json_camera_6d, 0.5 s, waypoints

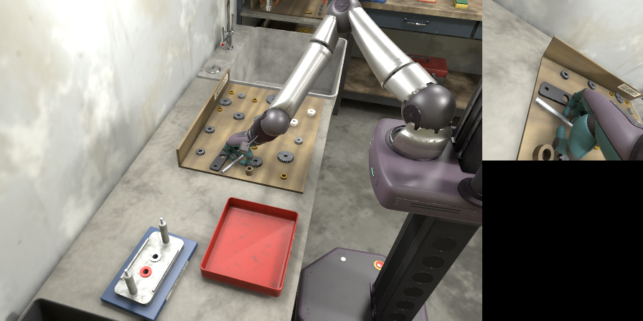R -10 7 1210, -1 73 68, -80 -42 44, 10, tips 17 29 106, 18 64 108, 6 43 74, -10 40 66, -21 39 60. Base. Camera 1697, 1 -73 -68
{"arm": {"position": [-0.010, 0.007, 1.210], "rotation": [-0.604, 0.536, -0.589, -0.797, -0.419, 0.436], "gripper": 0.010, "thumb": [0.017, 0.029, 0.106], "index": [0.018, 0.064, 0.108], "middle": [0.006, 0.043, 0.074], "ring": [-0.010, 0.040, 0.066], "little": [-0.021, 0.039, 0.060]}, "base": [0.000, 0.000, 0.000]}

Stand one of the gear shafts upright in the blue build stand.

{"arm": {"position": [-0.008, 0.012, 1.211], "rotation": [-0.604, 0.536, -0.590, -0.797, -0.418, 0.435], "gripper": 0.010, "thumb": [0.017, 0.029, 0.106], "index": [0.017, 0.064, 0.107], "middle": [0.006, 0.043, 0.074], "ring": [-0.010, 0.040, 0.066], "little": [-0.021, 0.039, 0.060]}, "base": [0.000, 0.000, 0.000]}
